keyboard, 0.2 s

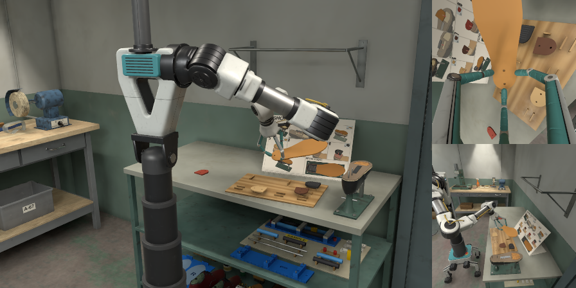R 258 534 1698, 30 83 48, -55 56 -62, 54, tips 0 -34 199, 29 19 199, -27 16 199. Base. Camera 1501, -1 27 96, 100 3 0

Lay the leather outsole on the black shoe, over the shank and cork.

> d24 r10 s29 k3 q5 l6 x14
